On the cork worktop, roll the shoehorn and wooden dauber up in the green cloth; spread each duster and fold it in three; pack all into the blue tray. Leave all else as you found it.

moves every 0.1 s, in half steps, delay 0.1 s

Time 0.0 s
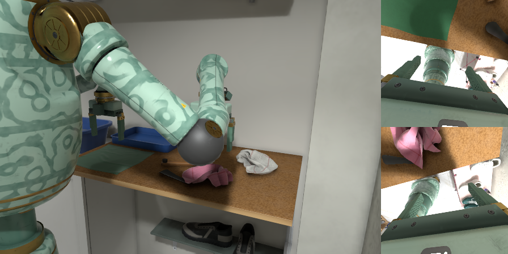C515 R513567444501600499590499456110e503542379 L425573486500600500590501457110e358540500

hold
B502502500
B506506500
B511512500
B516518500
B521523500
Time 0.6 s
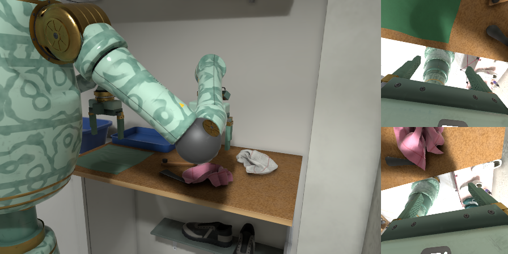C515 R512568448500600500590499456110e502542383 L424573490499600500590501457110e357540503

R498498502 L498500502 B525527500
B527529501
B527529501
B527529500
B526528500
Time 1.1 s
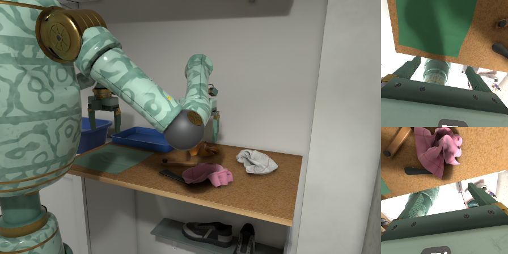C515 R504567468501600499590499457110e495542401 L416573509500600500590501457110e350540521

B523526500
B519521500
B514515500
B509510500
hold
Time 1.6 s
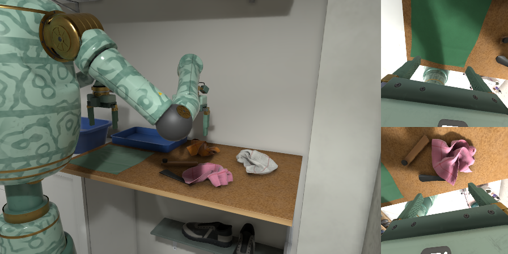C515 R498567482501600499590499457110e489542417 L410573524500600500590500457110e343540537

hold
hold
hold
hold
hold
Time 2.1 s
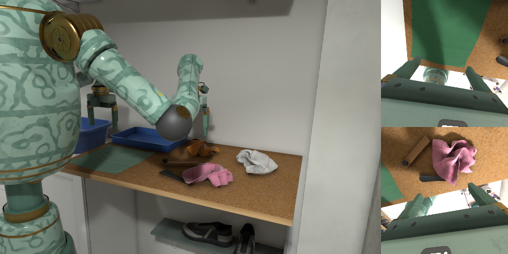C515 R498567482501600499590499457110e488542418 L410573524499600500590501457110e343540538

hold
R500500498500500500460 L498500498500502500460
R496504500500494500460 L492502501500506500460
R494510503500488500467 L486504503500512500460e487498507
R492512503500486500500 L482504504500518500465e481492514
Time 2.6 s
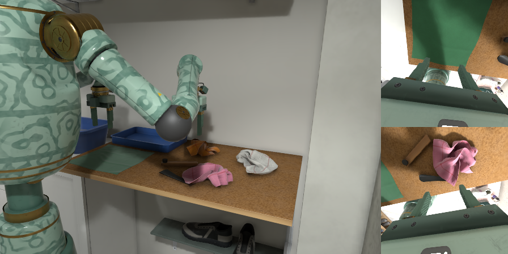C515 R498568483501600499591499459070e488542418 L409574524499600500589501454068e342540538

R490514503500484500500 L480504502500520500500e479488516
R490516503500480500500 L478506502500522500500e475490514
R488518505500478500500 L474506504500526500500
R488520505500476500500 L472508504500528500500
R488522505502474500500 L470508505500530500500
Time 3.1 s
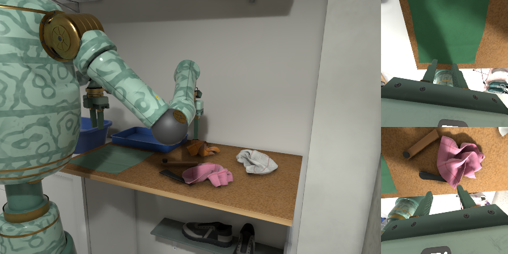C515 R495573484500600499597499476060e486545418 L403575525500600500577500436035e336538541

R486522503502474500500 L470510503500532500500
R486522503500472500500 L468510505500532500500
R486522505500470500500 L468508505500534500500
R486524505500470500500 L468510505500536500500
R486524505500470500500 L466510505500536500500e466502501
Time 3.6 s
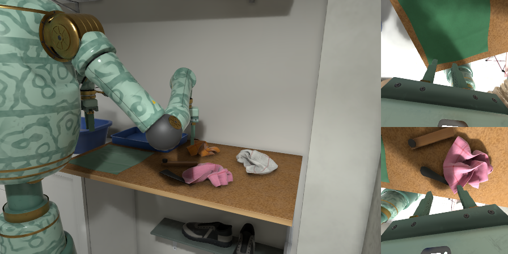C515 R492579485500600500600500503060e482548418 L395578526500600500554500416035e327541540

R486524505500470500500 L466510505500536500500
R484526505500470500500 L466510507500538502500
R486526505502470500500 L466510505500538502500
R486524505502468500500 L466510505500538500500
R486524505500468500500 L466510503500538500500e464516483
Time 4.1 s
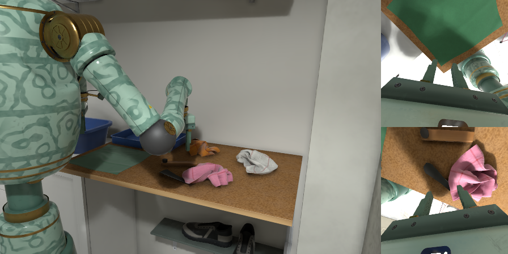C515 R488586487500600500595500531060e478552418 L386581528500600500522500402035e318543539

R486524505500470500500e480516506 L466510505502536500500
R486522505500472500500e474520506 L468510505502534500500
R486522505500474498500e474520506 L470510505500532500500
R488522505502474498500e474518504 L470508505500530500500
R488520505502476500500e474516504 L472508504500528500500
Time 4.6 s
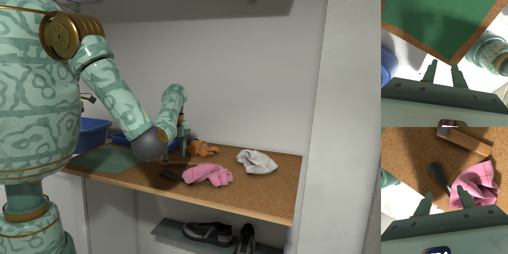C515 R484593488500600500583500556060e473556420 L377583529500600500489500401035e308547535

R488518503500478500500e474516506 L474508504500528500500
R490518503500480500500e475516508 L476508504500524500500
R490516505500480500500e477514508 L476506502500522502500
R492514505500482500500e480510506 L480504502500520502500
R494512503500486500500e482508504 L484504501500518500500
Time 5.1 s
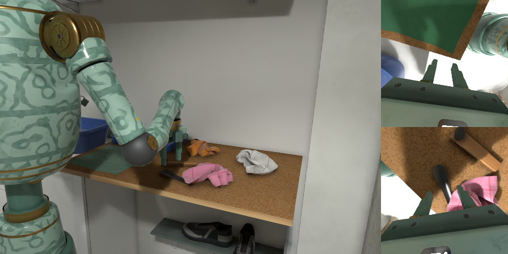C515 R482598489500600500570500571060e466560421 L370585530500600500466500406035e301548531

R494510501500488500500e484508503 L486504501500514500500
R494508501500490500500e486508503 L488504501500510500500
L494502503
hold
hold
